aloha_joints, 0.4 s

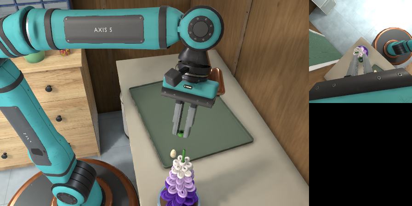R joints 33 -17 101 -25 100 -82, 342 -295 320, -29 -31 -91, -71 71 -1, 15. Camera 129 -660 785, 28 68 -67, 93 -38 -1
[0.581, -0.293, 1.760, -0.435, 1.740, -1.424, 0.13]

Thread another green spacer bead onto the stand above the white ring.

[0.609, -0.286, 1.759, -0.436, 1.723, -1.448, 0.12]
